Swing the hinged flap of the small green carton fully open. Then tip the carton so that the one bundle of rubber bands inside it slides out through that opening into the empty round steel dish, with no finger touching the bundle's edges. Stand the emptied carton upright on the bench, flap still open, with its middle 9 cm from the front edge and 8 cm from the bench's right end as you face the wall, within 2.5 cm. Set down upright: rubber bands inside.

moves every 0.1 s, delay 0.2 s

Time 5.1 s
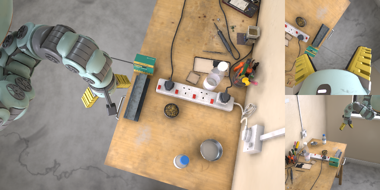C571 R471673309499600500413499451087e435626326

hold
R503498502497498498500
R508494506492495495500
R512491511488492492500e491508509
R513489513486491490500e489507511
R513489514486491489500
R513488516487491489500
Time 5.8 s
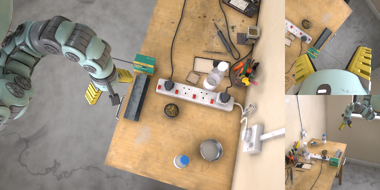C571 R475670313510599486418500443087e432628329

R512487518487491488500
R511487518487491488500
R509488520488491488500
R508488521488491487500
R507489522488491487500
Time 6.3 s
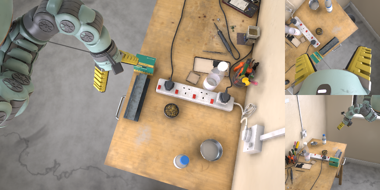C571 R481664322533589468428501431087e426631334

R506489523489491487500e488506506
R505489524489491486500e487506505
R503489525490491486500
R501490527490490486500
R501490527490490486500
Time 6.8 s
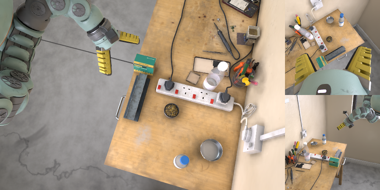C571 R484658334557571459440502420087e420635337

R500491528490490486500
R499491528491490486500
R497492528491490486500
R495494528491489486500
R494496528491489486500
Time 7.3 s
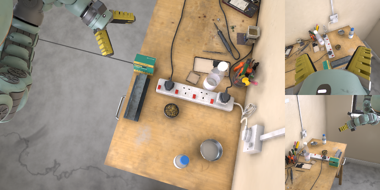C571 R483653348579546460455500411087e416640339

R493497529491489486500
R493498528492489486500
R492499528492489486500
R492500525493489487500
R492500523493490488500
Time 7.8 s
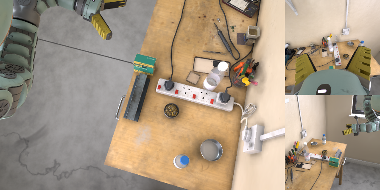C571 R480652362594519472472495404087e414646340

R494501516495493492500
hold
hold
hold
hold
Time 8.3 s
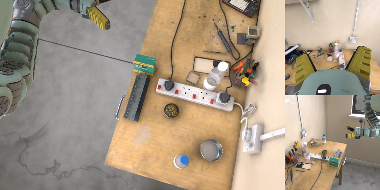C571 R477652369598506481481491402087e413648340

R500501500
R500503500
R500507500e501504499
R500511500e500509499
R500515500e500516500
R500518500e500520500
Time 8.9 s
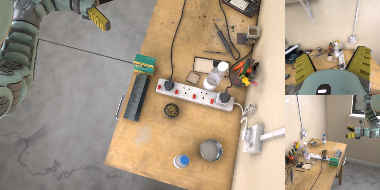C571 R477654369598506481481491402087e413650340

R501525500e501525499
R500527501e501526499
R500530501e501527500
R500527500e501524500
R500523499e500522499
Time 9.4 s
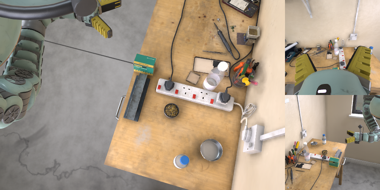C571 R477665369598506481481491402087e414662340

R500520499e500520499
R500523500e500522500
R500519500e500520500
R500519500e500520500
R500522500e500522500
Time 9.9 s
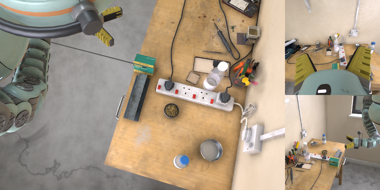C571 R477678369598506481481491402087e414673340

R500524500e500525500
R500524500e500525500
R501525500e501524500
R500523500e500523500
R500522500e500523500
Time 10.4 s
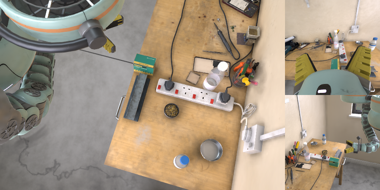C571 R477689369598506481481491402087e414685340

R500523500e500523499
R500523500e500523500
R500523500e500523500
R500523500e500523500
R500522500e500523500
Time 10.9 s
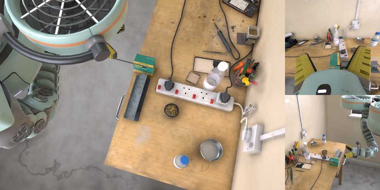C571 R477701369598506481481491402087e414697340

R500523500e500524500
R500524500e500525500
R500524500e500524500
R500523500e500523500
R500522500e500522500
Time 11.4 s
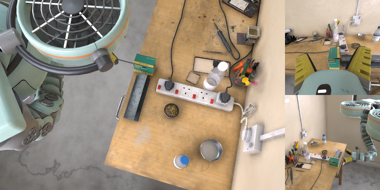C571 R477712369598506481481491402087e414709340

R500520500e499523500
R500516500e499521500
R500512500e499515500
R500507500e500507501
hold
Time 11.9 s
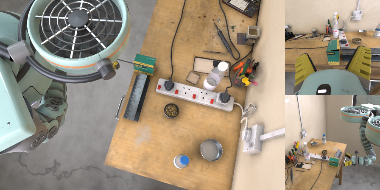C571 R477722369598506481481491402087e413719340

hold
hold
hold
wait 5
R509501498500500500493
R518502496500500500486
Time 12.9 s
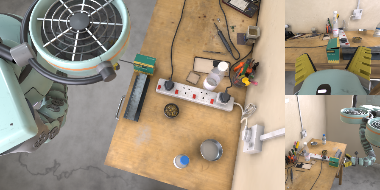C571 R477723369598506481481491402087e413719340

R523503494
R523503494500500501479
R520502495
R519501496500500500478
R517501497
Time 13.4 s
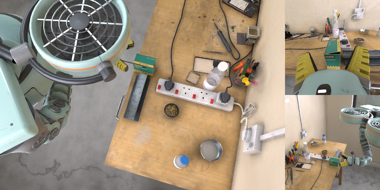C571 R487725366598507480481491402076e420721339

R514501497
R508500498
R503500499
hold
R500501500500500500483
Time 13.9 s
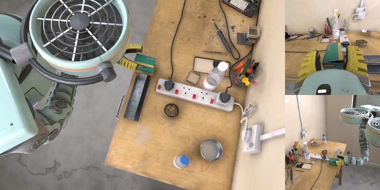C571 R493725365598507480481491402062e424721339

hold
hold
hold
hold
hold
hold
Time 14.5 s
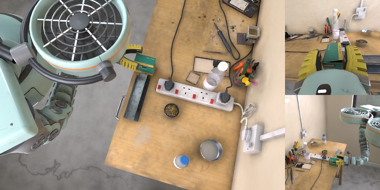C571 R493725365598507480481491402050e424721339

hold
R499501500500500500495
hold
hold
hold
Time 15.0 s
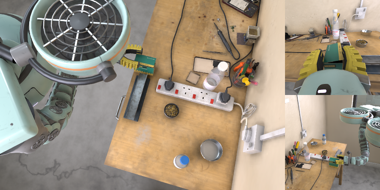C571 R493725365598506480481492402047e424721339

hold
R499502500499500501508
R499503499
hold
hold
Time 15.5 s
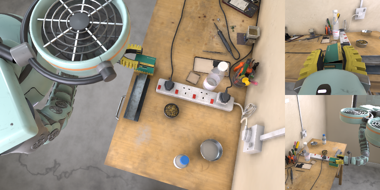C571 R493724365598506480481492402046e424721339

R500502500
R500500500
hold
R499500499500500500512
R500501500500500500500
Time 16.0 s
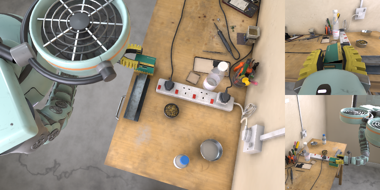C571 R493724365598507480481491402046e424721339

hold
hold
hold
R499504499498500501500
R499506499
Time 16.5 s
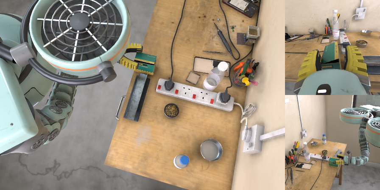C571 R493724365598507480481492402059e424721339

R499507499498500501500
R499506499498500501485
hold
hold
hold
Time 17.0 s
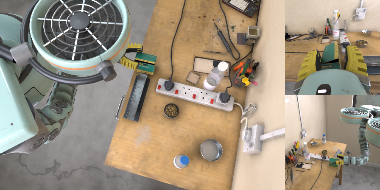C571 R493724366598506480481491402059e424721339

hold
hold
hold
hold
R499503499
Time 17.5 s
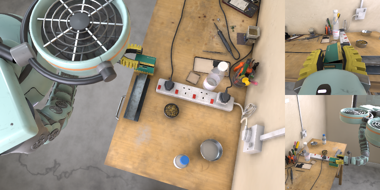C571 R493724366598506480481491402046e424721339

R499500499499500501518
hold
hold
hold
hold
hold
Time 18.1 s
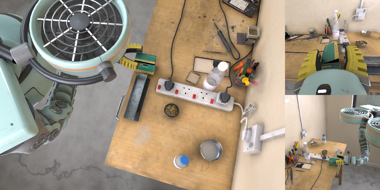C571 R493724365598507480481490402065e424721339

hold
hold
R500500499
R500499499
R500498500
R499498501
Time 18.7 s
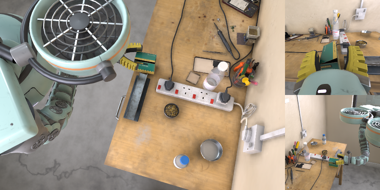C571 R493724365598507480481490402065e423721339

R500498500
R500499500
hold
hold
R500504500497500501500
R500508500494500501480
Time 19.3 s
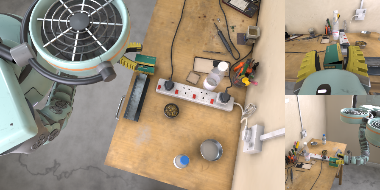C571 R493723365598507480481490402065e423720339

R500507500
hold
hold
hold
hold
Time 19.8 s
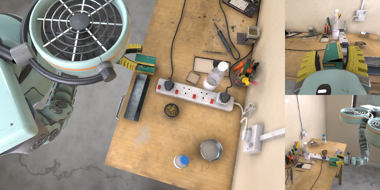C571 R493725365598507480481484403059e424721339

hold
hold
R500501500500500500497
hold
R500500500
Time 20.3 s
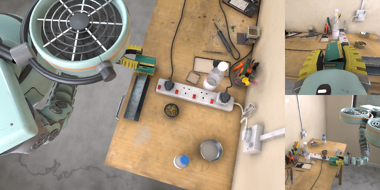C571 R493725365598507480481484403047e424721339

hold
hold
hold
R500500500500500500494
hold
hold
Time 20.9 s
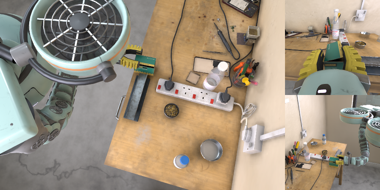C571 R493725365598507480481484403045e424721339

hold
hold
R500500500500500500507
hold
hold
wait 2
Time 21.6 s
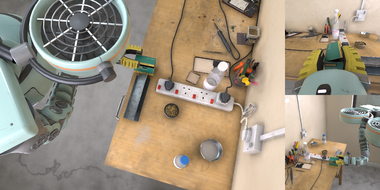C571 R493725365598506480481484403043e424721339

hold
hold
R500501500497500501500
R500501501493500502500
R500500501490500502500
R500500501489500503500
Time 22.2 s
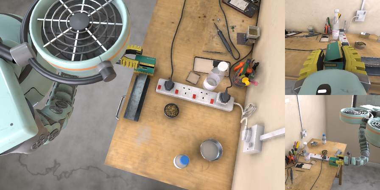C571 R493725366598506480481480404043e424721340

R500500501488500503500
R500500502488500503500
R500500502487500503500
R500500501486501503500
R500500501487501503500
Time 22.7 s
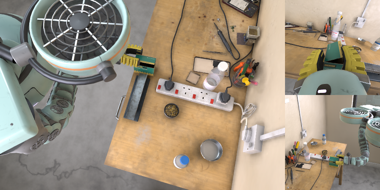C571 R493724367597506479483461410044e425719341

R501501502489500503500
R501501501493500502500
hold
R500502499
hold
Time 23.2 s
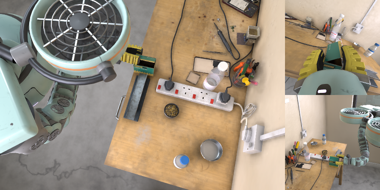C571 R493724367597505477483447417044e426718342

R500502500
R500502501496500501500
R501501502490500503500
R501501503484500504500
R501501503482500504500
R501501503481500504500
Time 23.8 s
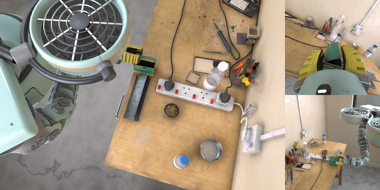C571 R493723368597505477484440421044e427717343

R501501503480500505500
R501502504480501505500
R501502504481501504500
R501503504482500504500
R501503503484500504500
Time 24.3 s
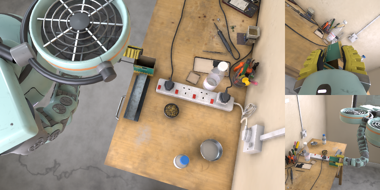C571 R494723370597503475489417445044e430713346

R500504503486500504500
R500504502488500504500
R500504501491500503500
hold
hold
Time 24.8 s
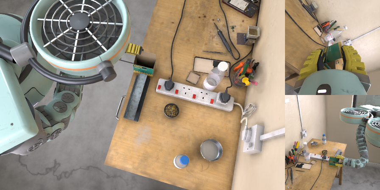C571 R495723372597502475493406467044e433708349

R499502499
R499500500498500501526
hold
hold
hold
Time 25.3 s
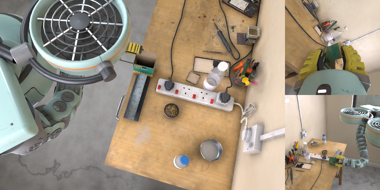C571 R494723373597502475494405470043e433708349

hold
hold
R500500500501500500500
R500499498508500499500e495509496
R499498496515500497500e489517492
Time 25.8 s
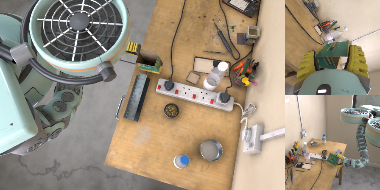C571 R494723372597502475494405470070e433708349

R498499493522500495500e487520490
R497499492527500494497
R498500491529500493500
R498502493530500493500
R499503493530500494500
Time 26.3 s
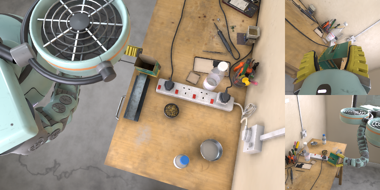C571 R494722370597505475489421440070e427716344

R498506493530500494496
R498510493529500494500
R498514494529500494496
R499519495528501498500
R499523495526501501496
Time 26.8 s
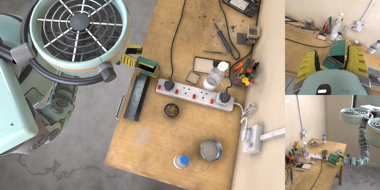C571 R493725366597506478482463409065e424721340

R499521497522501503500
R499517498516501503483
R500509500509500503500
R501503500
hold
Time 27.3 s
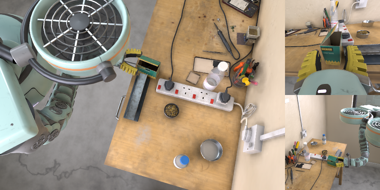C571 R492735364597516481481499402054e424724338

hold
hold
R496497502497501500512
R492493503493502500516
R494489505489503501500
R499488505485504501519
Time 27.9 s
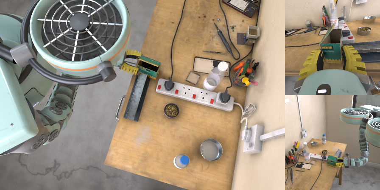C571 R492734364597517480480497402045e423723339

R502487505483505501500
R502487504482505502507
R502487504482505502500
R503487504483504502500
R503488503485504501500
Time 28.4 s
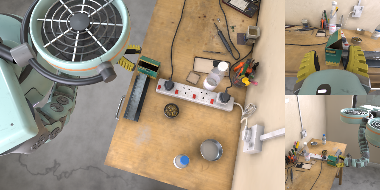C571 R491728367594512469474471408069e427715346

R502492502491503501500
R500498500496501500500
hold
hold
hold
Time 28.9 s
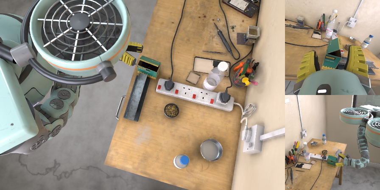C571 R492724368593507464470455416069e430709350

hold
R507499498498498500500
R514497496496497499500
R518497493497497499500
R515498494
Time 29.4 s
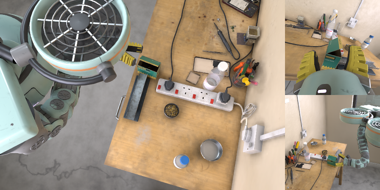C571 R493724368594506465472453416069e432711348

R509501497
R503501499
hold
hold
hold
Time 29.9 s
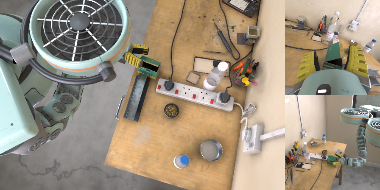C571 R499724366594505467473452416069e433713346

R500499500500500500472
hold
R500500500
hold
hold
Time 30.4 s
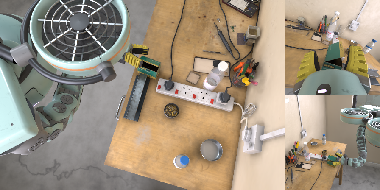C571 R499724366594505467473452416064e433713346

hold
hold
hold
hold
hold
R497500503500496500500
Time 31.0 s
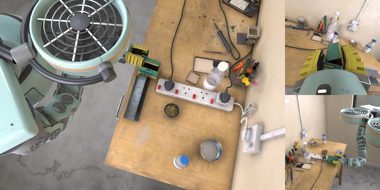C571 R499724366594505467473452416044e433713346

R494500504500492500500
R491500504500490500500
R491501505499489500500
R491500505499488500500
R492500505499489500500
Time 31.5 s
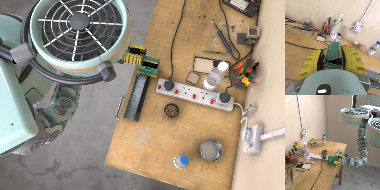C571 R496723367598505479484452414043e428718342

R494501503500493500500
hold
hold
hold
hold
